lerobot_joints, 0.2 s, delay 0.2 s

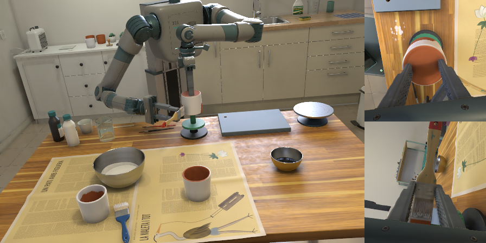R joints -34 23 15 130 -87 21 23, 455 -308 142, 92 40 -2, 0 -5 -100, 39. L joints 85 -10 -84 95 -94 97 166, 432 -203 220, 0 0 -100, 87 -48 0, 52. Torso joints 707. Base. Camera 1591 -987 731, -77 48 -43, 56 82 -9
{"right_j1.pos": -33.7, "right_j2.pos": 23.2, "right_j3.pos": 15.1, "right_j4.pos": 129.7, "right_j5.pos": -86.7, "right_j6.pos": 21.4, "right_j7.pos": 22.9, "right_grip.pos": 30, "left_j1.pos": 85.2, "left_j2.pos": -10.5, "left_j3.pos": -84.1, "left_j4.pos": 94.8, "left_j5.pos": -94.2, "left_j6.pos": 97.2, "left_j7.pos": 165.8, "left_grip.pos": 41, "t1.pos": 706.7, "forward.pos": 0.0, "left.pos": 0.0, "turn_left.pos": 0.0}

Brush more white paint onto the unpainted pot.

{"right_j1.pos": -33.7, "right_j2.pos": 31.3, "right_j3.pos": 20.9, "right_j4.pos": 126.5, "right_j5.pos": -83.1, "right_j6.pos": 25.6, "right_j7.pos": 20.7, "right_grip.pos": 0, "left_j1.pos": 86.2, "left_j2.pos": -10.6, "left_j3.pos": -83.0, "left_j4.pos": 94.8, "left_j5.pos": -93.3, "left_j6.pos": 97.7, "left_j7.pos": 165.5, "left_grip.pos": 41, "t1.pos": 706.2, "forward.pos": 0.0, "left.pos": 0.2, "turn_left.pos": 0.0}
